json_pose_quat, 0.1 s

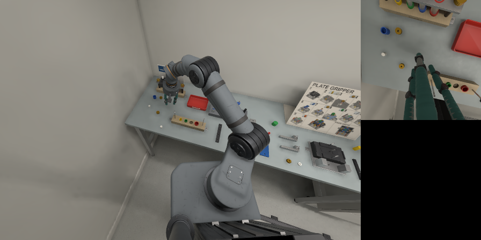R 629 209 100, 18 10 -98, 59 -81 3, 47. Camera 9 166 824, 54 -2 -84, -5 -100 0
{"arm": {"position": [0.629, 0.209, 0.100], "rotation": [0.019, -0.946, -0.308, -0.101], "gripper": 0.047}}

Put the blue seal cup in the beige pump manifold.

{"arm": {"position": [0.666, 0.249, 0.098], "rotation": [0.015, -0.927, -0.350, -0.134]}}
